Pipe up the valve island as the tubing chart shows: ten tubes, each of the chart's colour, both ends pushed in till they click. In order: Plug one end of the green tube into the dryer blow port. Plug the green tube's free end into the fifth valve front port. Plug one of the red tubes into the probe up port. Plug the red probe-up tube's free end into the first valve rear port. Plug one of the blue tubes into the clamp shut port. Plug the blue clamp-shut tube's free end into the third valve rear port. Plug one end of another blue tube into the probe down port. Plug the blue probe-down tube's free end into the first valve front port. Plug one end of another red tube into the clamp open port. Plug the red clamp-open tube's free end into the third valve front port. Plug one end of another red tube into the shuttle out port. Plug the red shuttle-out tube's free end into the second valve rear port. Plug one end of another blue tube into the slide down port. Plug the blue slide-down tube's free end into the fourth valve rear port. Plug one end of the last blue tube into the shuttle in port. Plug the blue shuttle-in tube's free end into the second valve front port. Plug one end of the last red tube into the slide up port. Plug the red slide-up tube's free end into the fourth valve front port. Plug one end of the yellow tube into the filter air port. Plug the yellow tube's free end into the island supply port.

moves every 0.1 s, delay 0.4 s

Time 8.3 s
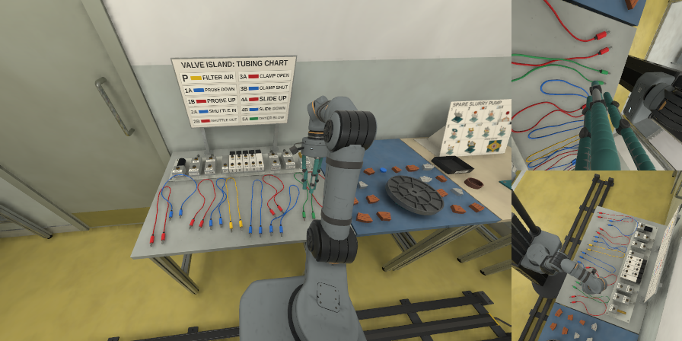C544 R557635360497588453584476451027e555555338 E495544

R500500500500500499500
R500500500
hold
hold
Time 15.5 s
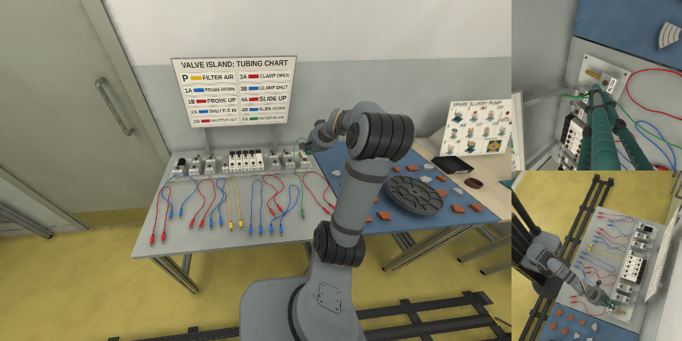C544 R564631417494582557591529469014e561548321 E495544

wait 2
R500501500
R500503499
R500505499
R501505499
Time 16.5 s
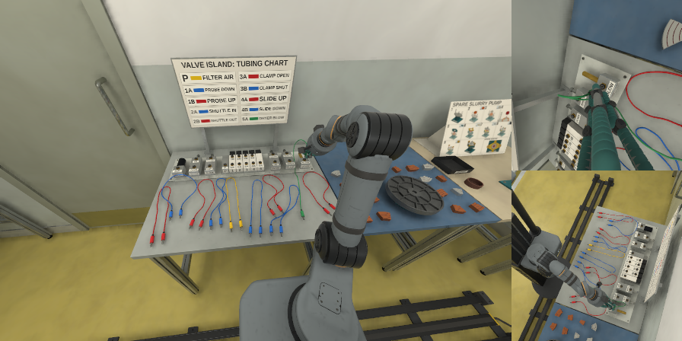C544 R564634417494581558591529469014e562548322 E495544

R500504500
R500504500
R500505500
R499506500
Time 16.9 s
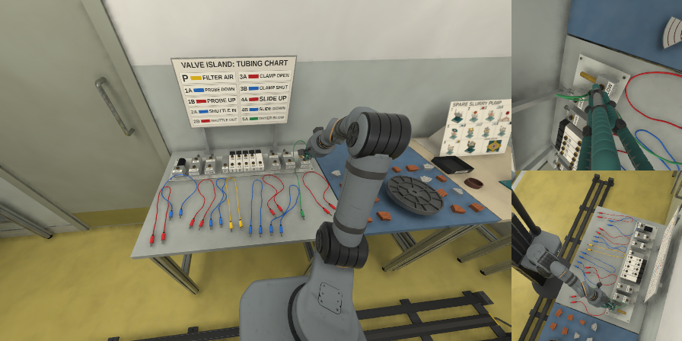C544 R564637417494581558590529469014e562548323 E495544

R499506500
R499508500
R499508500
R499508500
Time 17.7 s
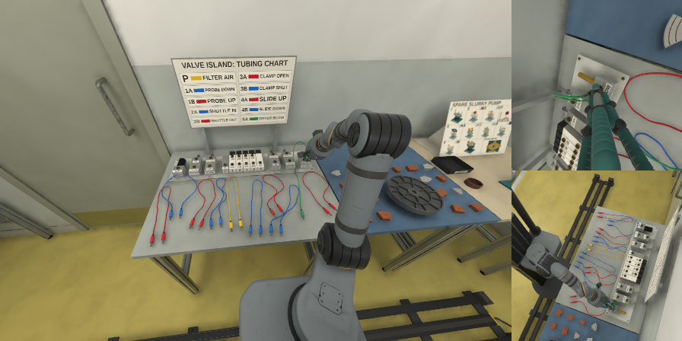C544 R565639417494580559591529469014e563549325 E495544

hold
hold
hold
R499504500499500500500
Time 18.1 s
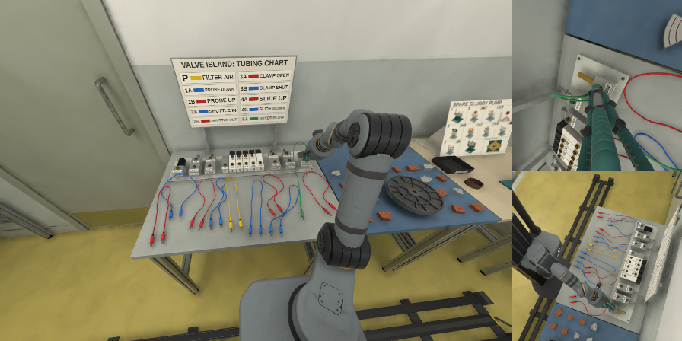C544 R565639417494581558591529469014e563549324 E495544

R500508499
R500511499
R500515498
R500518498
R500517498
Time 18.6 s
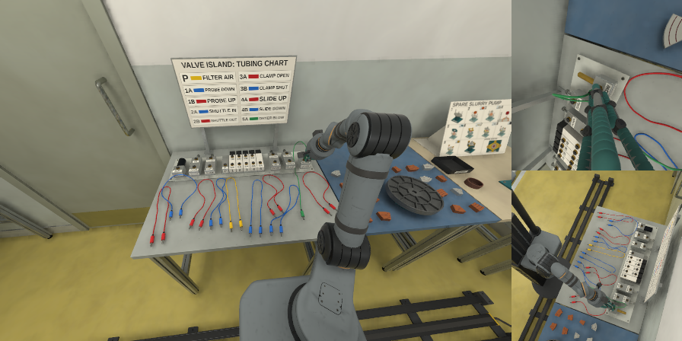C544 R565639417494581559591529469014e563549325 E495544

R500517497
hold
hold
R499512499
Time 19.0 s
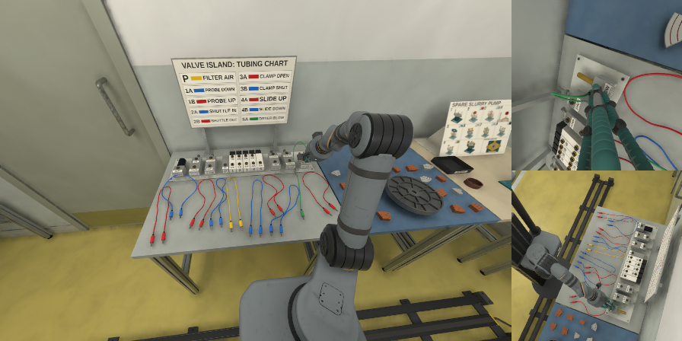C544 R565641417494579561591530470014e565549325 E495544

R499506500
R499502500
R499499500
R500499500
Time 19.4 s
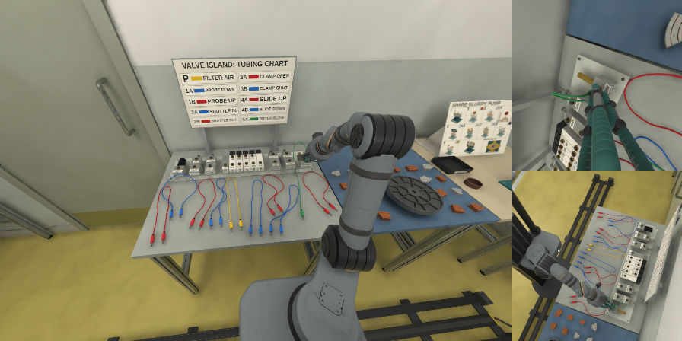C544 R565641417494579561591530470014e564549325 E495544

hold
hold
R499499500500500500513
hold
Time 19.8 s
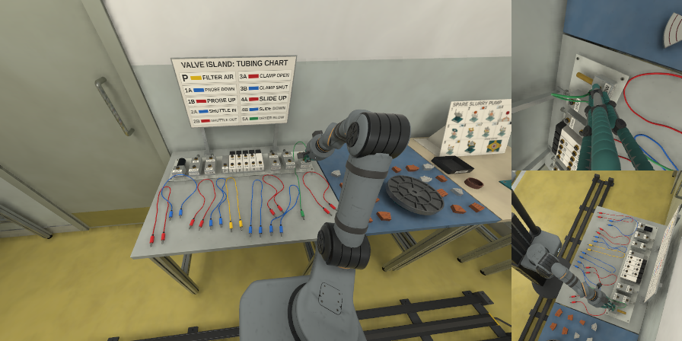C544 R565640416494581558590529469014e562549325 E495544

hold
R501500500
hold
hold
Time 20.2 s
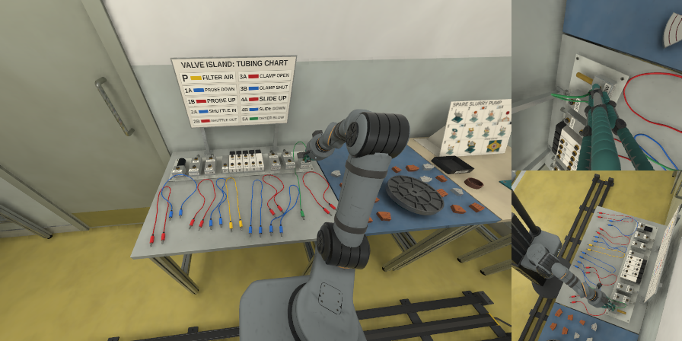C544 R564640417494582558591529469022e562549325 E495544

R500493495
R501480485
R502469475499500500500
R500465467497500500500
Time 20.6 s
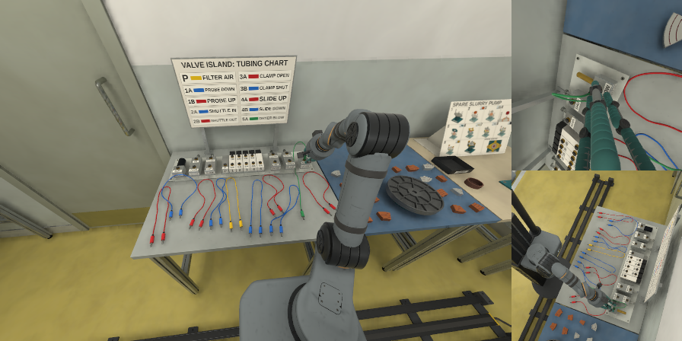C544 R565640417494581558590529469027e562549325 E495544

R498470465492501500500
R496478466486502499500
R495486469482503498500
R494493471480504498500
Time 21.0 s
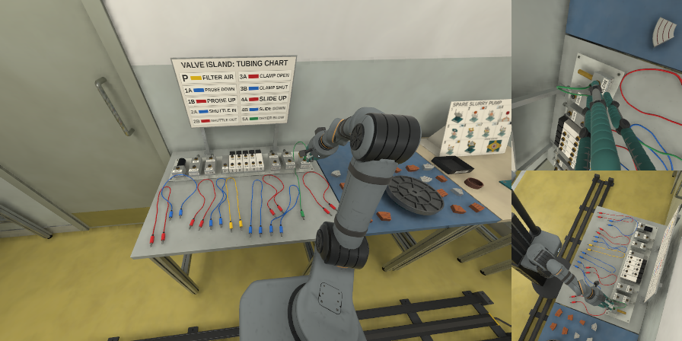C544 R565628407494582557591528469027e560545312 E495544

R494497473480505499500
R493500474480504499500
R492502476480503499500
R492504477480504499500
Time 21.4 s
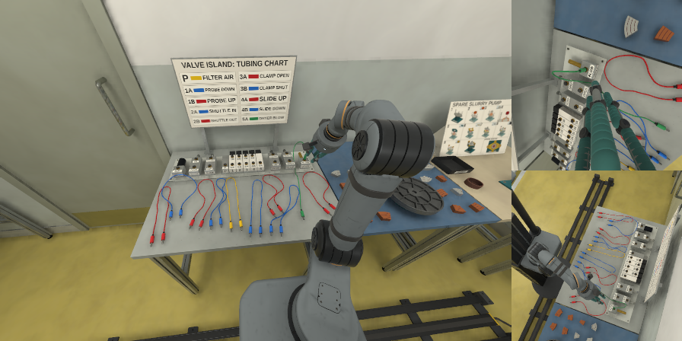C544 R563621393497593537590519460027e555544309 E495544

R492506478481504500500
R493508478481503500500
R493510479480503500500
R492511480480503501500
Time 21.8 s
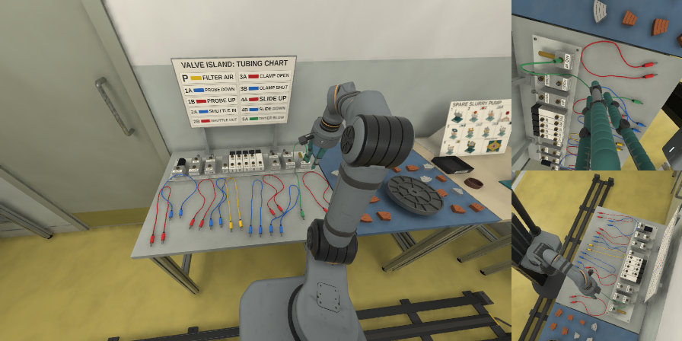C544 R560621382500600509587505452027e553546317 E495544

R492513480481503501500
R494515480481503501500
R494518480481503501500
R493521481482503501500
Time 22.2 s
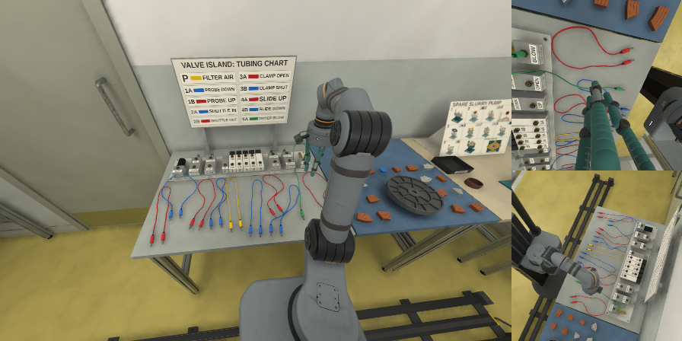C544 R557624374499599485585493448027e553549329 E495544

R493521481484503501500
R494519483486503501500
R497514488491502501500
R499506494496501501500
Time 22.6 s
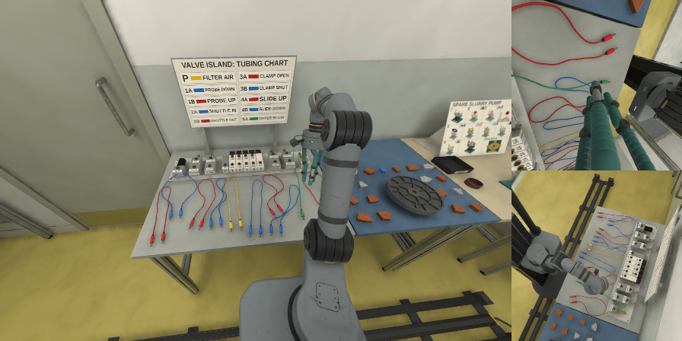C544 R554632364496589455583478449027e553556340 E495544

hold
hold
R500500501
hold
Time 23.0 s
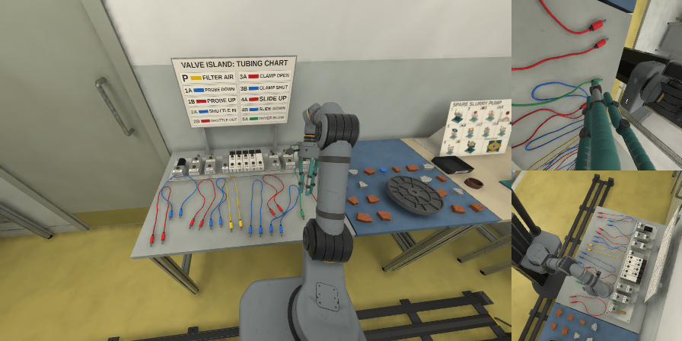C544 R552638359494582443582471450027e553560346 E495544

hold
R497507492494497501500
R495513484488495501500
R494516482485493501500
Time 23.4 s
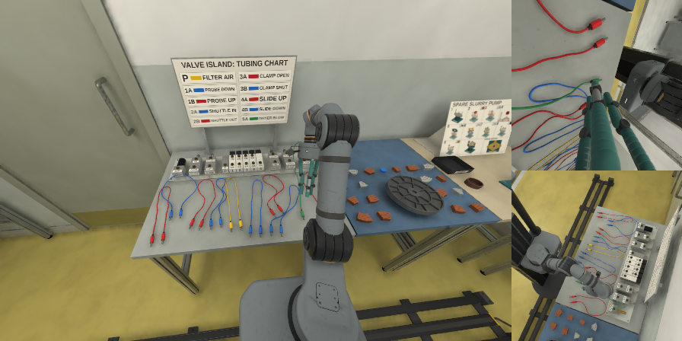C544 R552638359493582443582471450027e553560346 E495544

R494515483484493501500
R495518484484493500500
R496521486486494500500
R497519491492497500500
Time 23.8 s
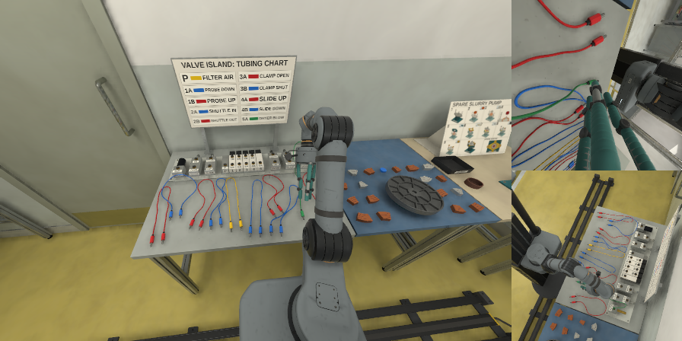C544 R550643353498570429586465462027e551565351 E495544

R499514496
R500507498500500500500
hold
hold
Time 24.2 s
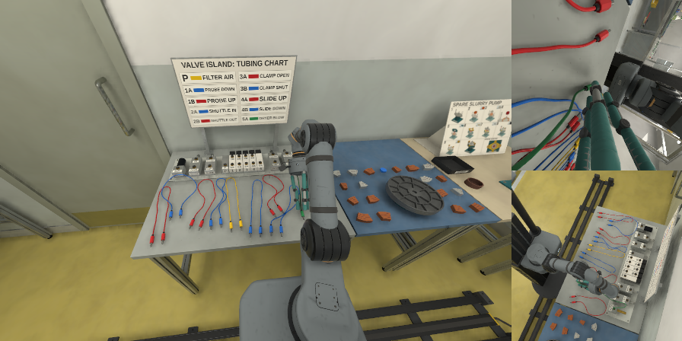C544 R549651348503557418588459475027e548575360 E495544

hold
hold
R500502500500500500472
hold
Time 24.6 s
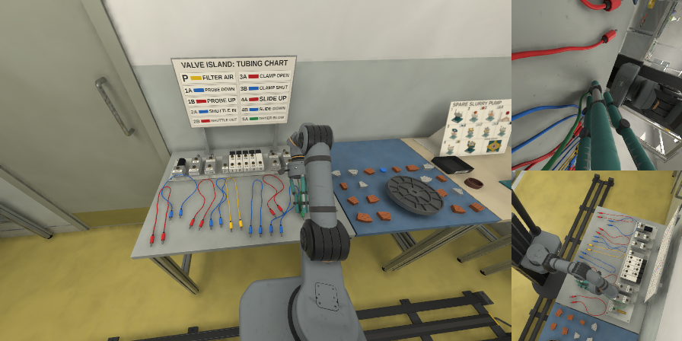C544 R549652347503557418588459475027e547576361 E495544

R501502500
hold
hold
hold
hold
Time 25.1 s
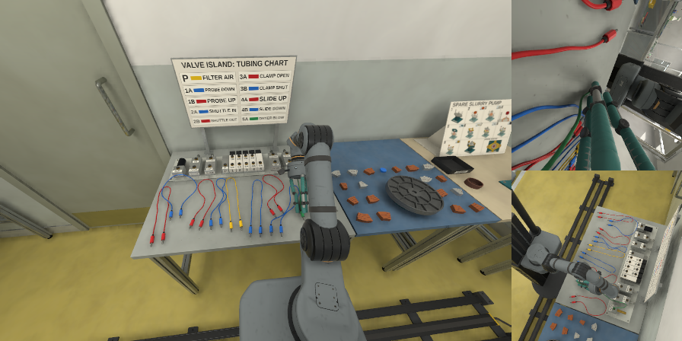C544 R549653347503557418588459475016e548576361 E495544

hold
hold
R500485500502500500500
R499468500504500500500
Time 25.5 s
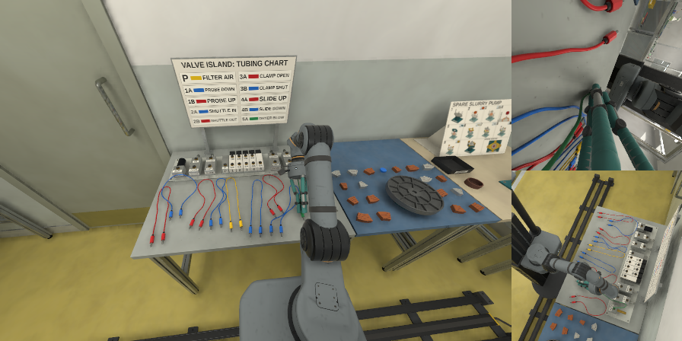C544 R549653347503557418588459475014e548576361 E495544

R498456501508500500500
R496453504512499500500
R492455511515499500500
R488459517516499501500
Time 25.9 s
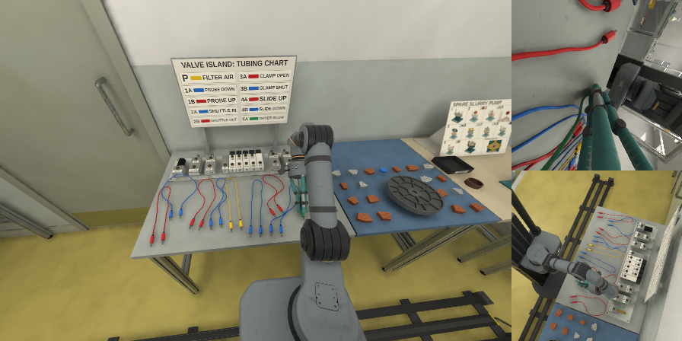C544 R549646347503560420588460473014e548571357 E495544

R484469523516499501500
R482479527517499501500
R481486528517499501500
R481489528518499501500
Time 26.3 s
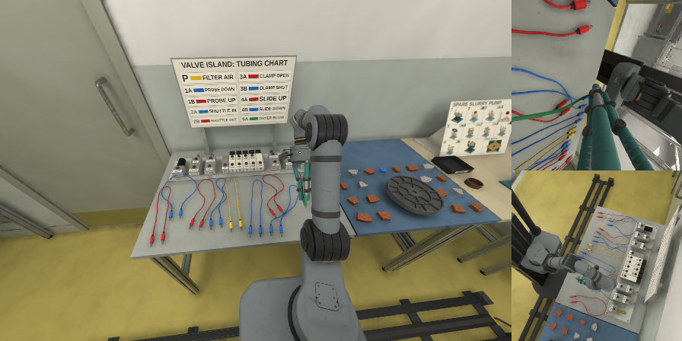C544 R547629351503575434588467467014e546557343 E495544

R481491527519499501500
R482491526519500501500
R482492526519500501500
R483492526519499502500
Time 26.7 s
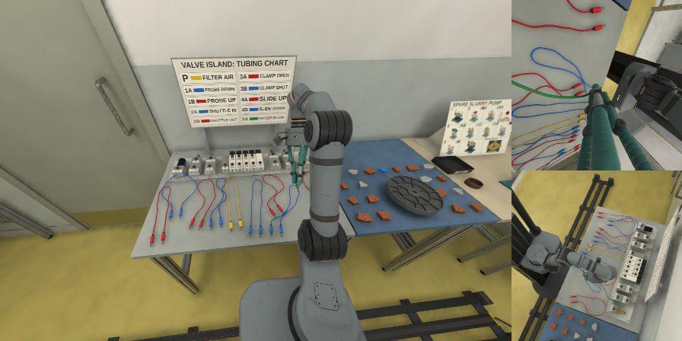C544 R539620362503589455589478461014e542553337 E495544

R483493525519498502500
R483493525519499502500
R482493526519499502500
R481493526519499502500
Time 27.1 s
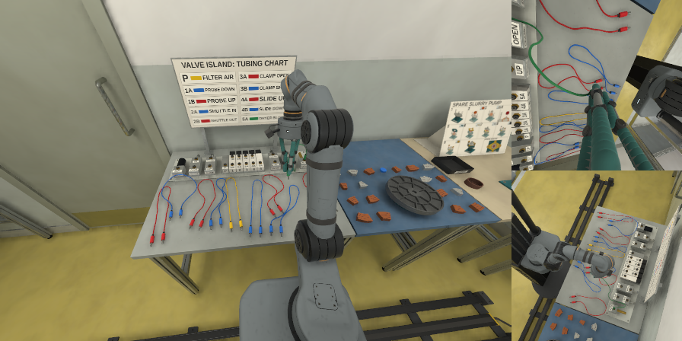C544 R530616375501599484590492457014e539549329 E495544

R481494526519499502500
R481494528520499502500
R481497529520499501500e499496484
R480501531519499501500
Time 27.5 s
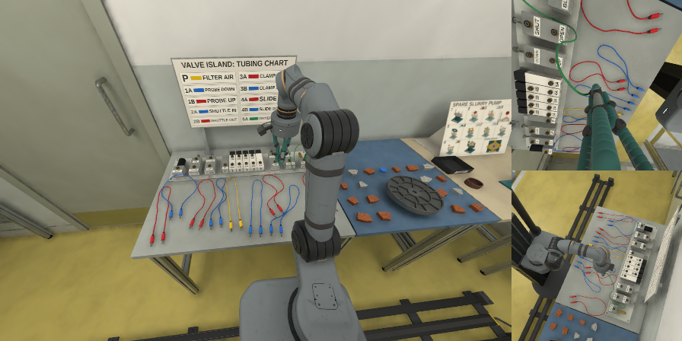C544 R524614384499600508591504458014e537546321 E495544

R479511532519499502500
R479521530518499503500
R483531524515499502500
R487536517510499502500
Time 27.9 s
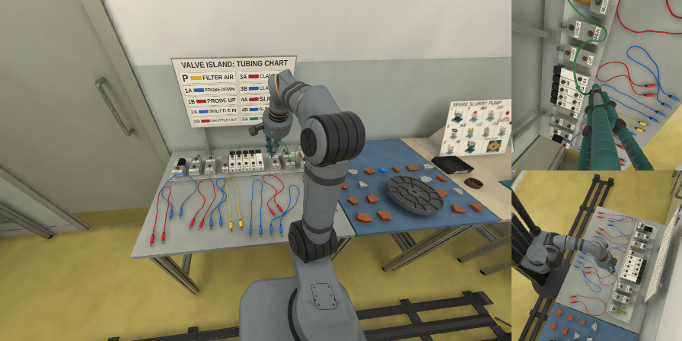C544 R514613398497592538591518462014e535545315 E495544

R491533511506499501500
R495524506
R498513502
hold
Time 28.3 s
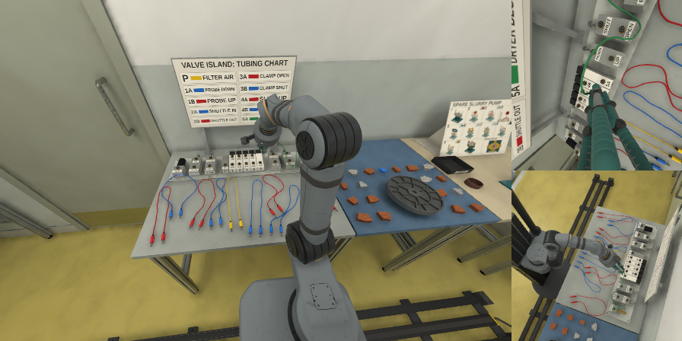C544 R508623408495583555591527467014e531545316 E495544

R500501500
hold
hold
hold
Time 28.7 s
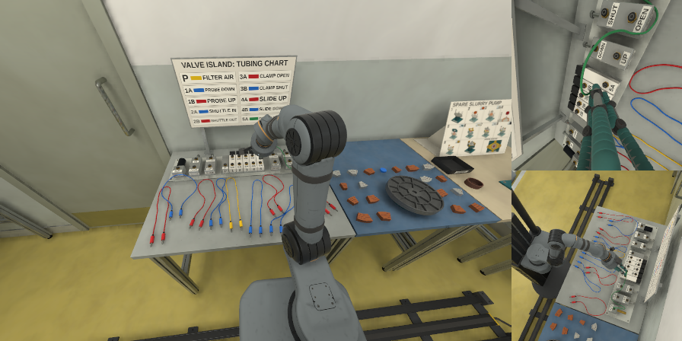C544 R506631410494581558591529469014e529546318 E495544

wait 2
R501501500
R501503499500500501500
R502504499
R502504499
R502504499
R501504499499500501500
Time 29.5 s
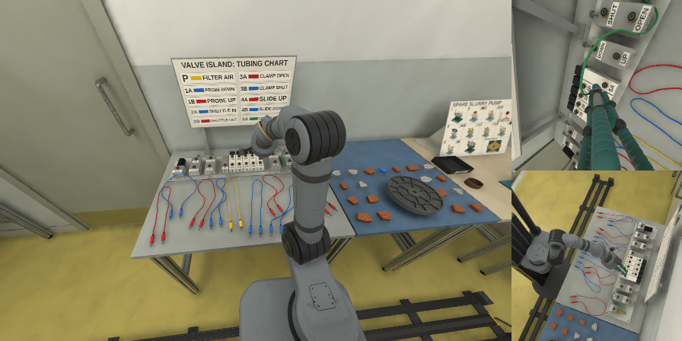C544 R506632410494581558590529469014e529546318 E495544

R501504499
R501505500
R500505500
R499505500
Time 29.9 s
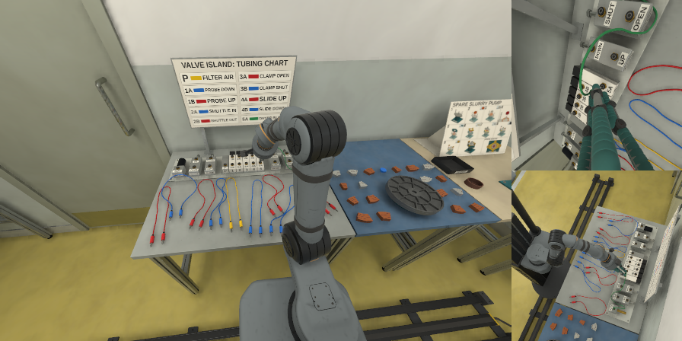C544 R507634410493582557590530469014e529546319 E495544

R500505500
R500505500
R500505500
R500506499
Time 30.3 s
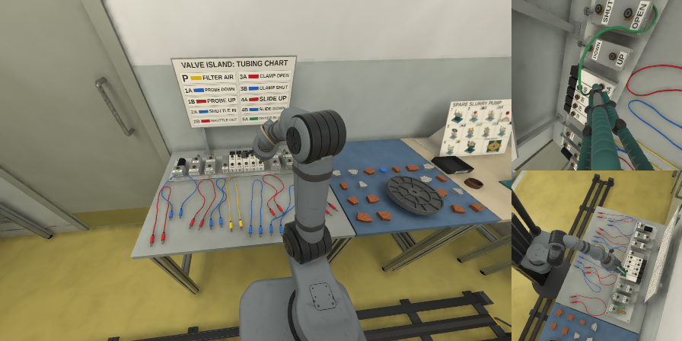C544 R507636410493581557590530469014e529546320 E495544

R500506499
R500508499
R500508499
R500508499
